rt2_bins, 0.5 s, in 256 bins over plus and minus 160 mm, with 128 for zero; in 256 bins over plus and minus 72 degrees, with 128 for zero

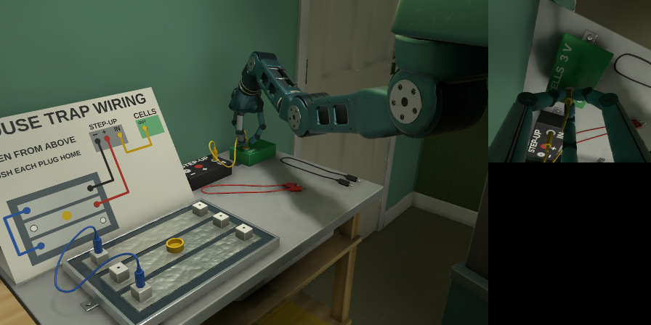R 724 -61 66, 0 0 -100, -99 -13 0, 13, tips 0 -16 151, 12 7 150, -13 8 151. Camera -305 535 510, 80 -46 -40, -50 -87 0

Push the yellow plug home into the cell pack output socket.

0 128 128 130 128 128 128 217 128 130 128 126 127 128 130 127 128
